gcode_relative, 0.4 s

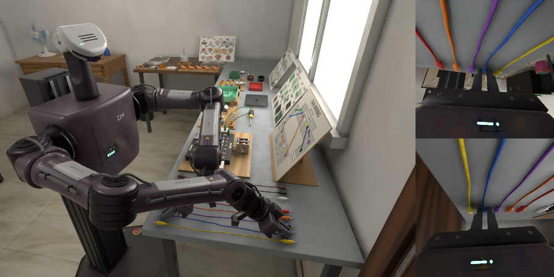R 721 36 16, 65 28 -71, -40 92 0, 10. L 330 -48 16, -65 -29 -70, 40 -92 0, 10. Base. Camera 699 -528 657, -34 79 -50, 92 39 -1

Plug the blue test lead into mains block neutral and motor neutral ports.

T1 G91 G1 X-0.9 Y-2.3 Z31.6 A6.6 B3.3 C-4.6 S0.0
T2 G91 G1 X1.0 Y4.2 Z28.3 A-5.8 B-3.5 C-2.5 S0.0
